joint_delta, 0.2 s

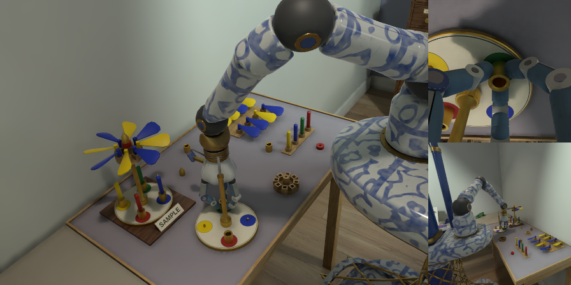R joints -67 55 -33 104 52 39 115, 389 314 30, -5 3 -100, -40 -92 -1, 14, tips 0 -16 145, 14 6 145, -12 8 145. Torso joints 562. Base. Camera -175 790 761, 62 -52 -59, -69 -71 -10

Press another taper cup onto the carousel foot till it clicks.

R500499500500500500500499t500499500i501501500m499501500 B500500500
